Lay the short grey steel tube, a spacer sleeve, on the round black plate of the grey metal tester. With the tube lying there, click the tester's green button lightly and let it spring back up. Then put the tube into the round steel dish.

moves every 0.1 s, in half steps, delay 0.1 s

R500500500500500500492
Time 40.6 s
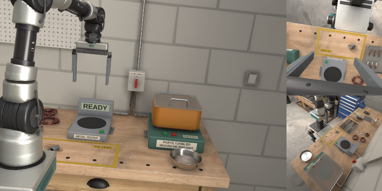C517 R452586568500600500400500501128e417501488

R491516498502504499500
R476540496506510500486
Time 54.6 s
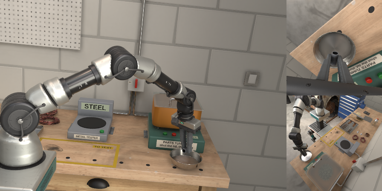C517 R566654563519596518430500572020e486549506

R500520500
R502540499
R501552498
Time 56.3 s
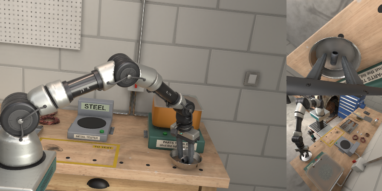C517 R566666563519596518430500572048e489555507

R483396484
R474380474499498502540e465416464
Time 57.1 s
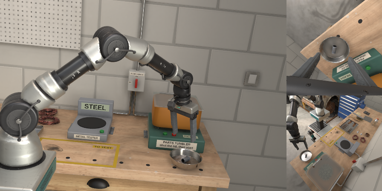C517 R559633555519596518430500571092e477531497

hold
hold
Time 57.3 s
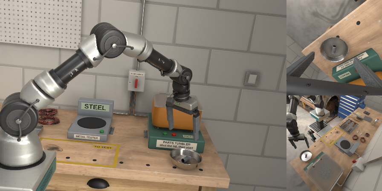C517 R557630554519596518430500571128e475529496

hold
hold
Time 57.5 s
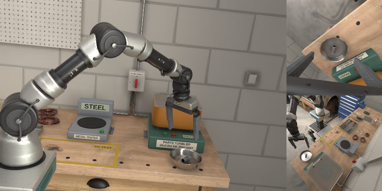C517 R557630554519596518430500571128e475529496

hold
hold
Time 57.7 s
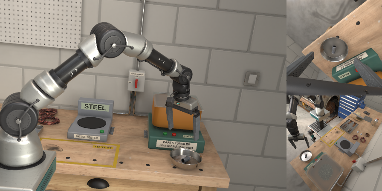C517 R557630554519596518430500571128e475529496

hold
hold
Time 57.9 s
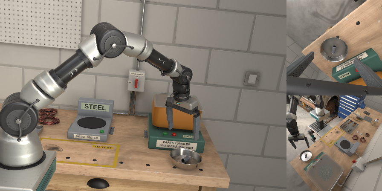C517 R557630554519596518430500571128e475529496

hold
hold
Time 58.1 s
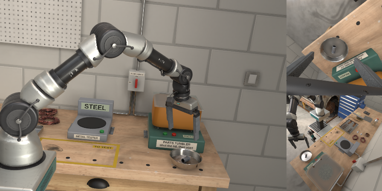C517 R557630554519596518430500571128e475529496

done
